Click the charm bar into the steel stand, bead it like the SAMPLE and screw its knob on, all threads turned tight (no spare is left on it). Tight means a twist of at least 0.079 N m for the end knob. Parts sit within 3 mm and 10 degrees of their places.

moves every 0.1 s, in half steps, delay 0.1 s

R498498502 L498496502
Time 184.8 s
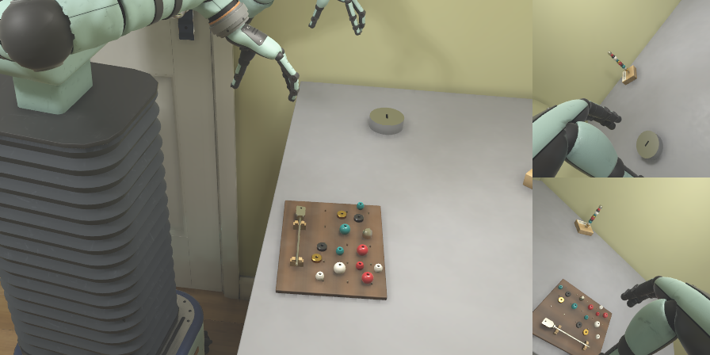C537 R504643506500600500595500469080t513490603i518589604m503590605e431596457 L543658596500600500405500531080t513510603i518411604m503411605e490667643

B502497497
R498496500 B507488490
B513476481
B518465472
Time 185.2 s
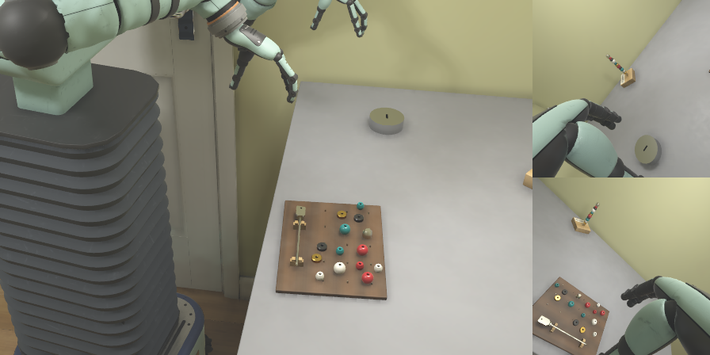C537 R502643499500600499594500466080t513490603i518589604m503590605e428596450 L545658588500600499406500534080t513510603i518411604m503411605e493667634

L497496479 B522456465
B525449460
R494498497 B526446457
B526446457
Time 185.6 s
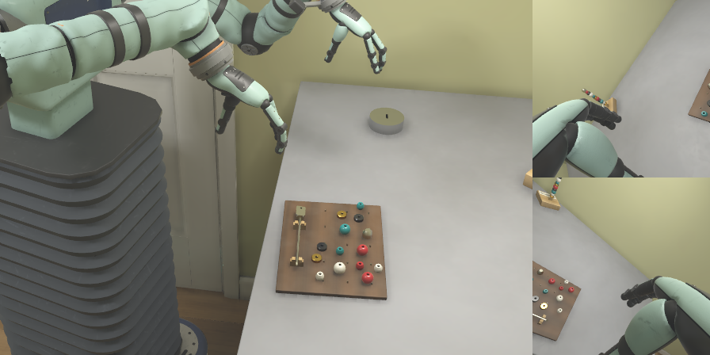C537 R495644460500600500589500454080t513490603i518589604m503590605e415596424 L548658543499600500411499546080t513510603i518411604m503411605e502667599

B525450459
B523455463
B518464471
B513474480
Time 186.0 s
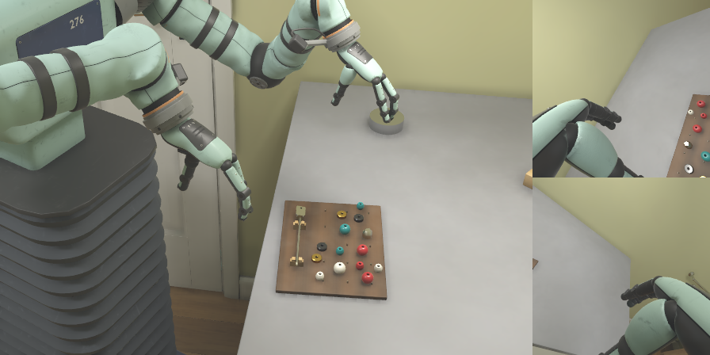C537 R483644428500600501583500445080t513490603i518589604m503590605e400596401 L545658505500600501417499555080t513510603i518411604m503411605e506667566

B508486489
hold
hold
hold
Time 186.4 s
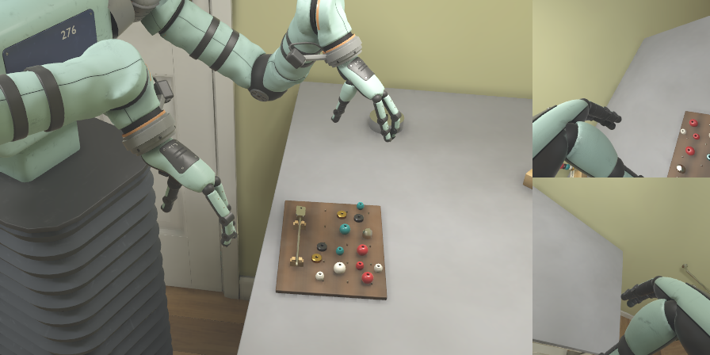C537 R481643424500600500582500443080t513490603i518589604m503590605e398596397 L545658500500600500418500557080t513510603i518411604m503411605e506667560

hold
hold
hold
hold
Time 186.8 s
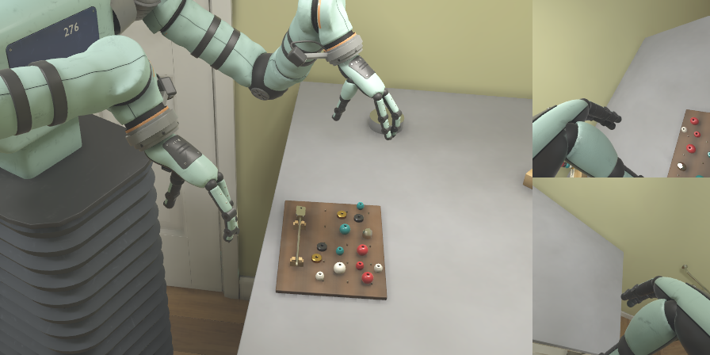C537 R482644423500600500582500443080t513490603i518589604m503590605e398596397 L545658499499600500418499557080t513510603i518411604m503411605e506667560

hold
hold
L504504523
L511512542500498500500
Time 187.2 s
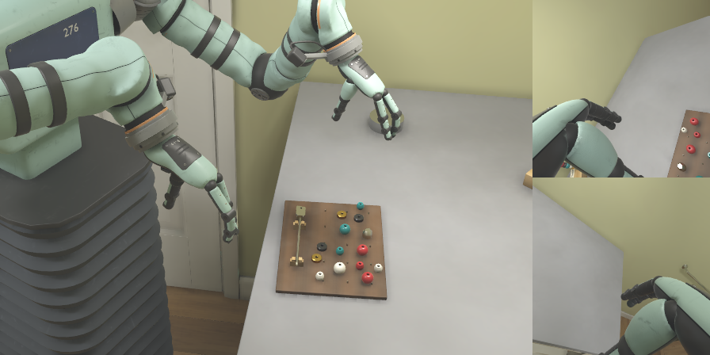C537 R482643424500600500582500443080t513490603i518589604m503590605e398596397 L545659501500600500418500557080t513510603i518411604m503411605e506668561

L520520566500496500500
L526526587500496500500e477526555
L529530598500496500500e471528556
L530532600500494500500e471524556
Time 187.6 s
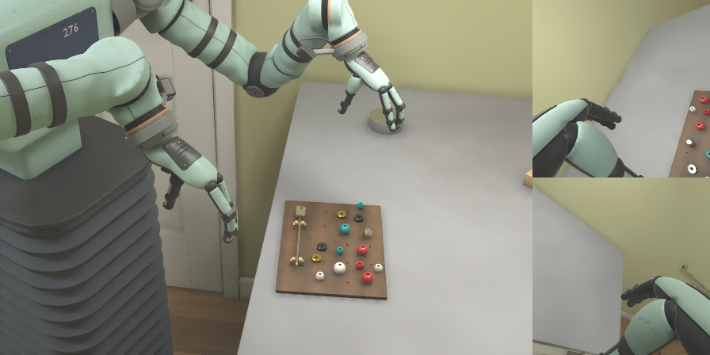C537 R482643423500600500582500443080t513490603i518589604m503590605e398596397 L550664516499600499416500555080t513510603i518411604m503411605e503671570

L529532598500494500500e471522554
R498498500 L529532596502494498500e472518548
L531532598502494498500e473514544
L529530596e473510540
